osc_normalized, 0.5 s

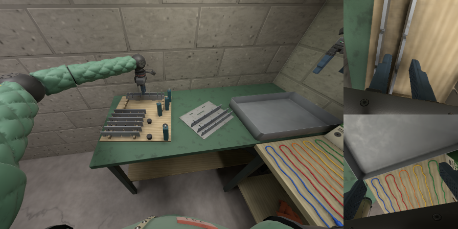R 624 -714 350, 0 0 -100, 0 -100 0, 110. L 880 175 96, 0 0 -100, -100 3 0, 28. Base. Head -2 43. Camera 144 -7 567, 72 -2 -69, -3 -100 0

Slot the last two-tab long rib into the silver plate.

[0.000, 0.000, 0.000, 0.000, 0.000, 0.000, -1.00, 0.006, -0.006, -0.244, 0.000, 0.000, 0.000, 0.50, 0.000, 0.000, 0.000, 0.000, 0.000]
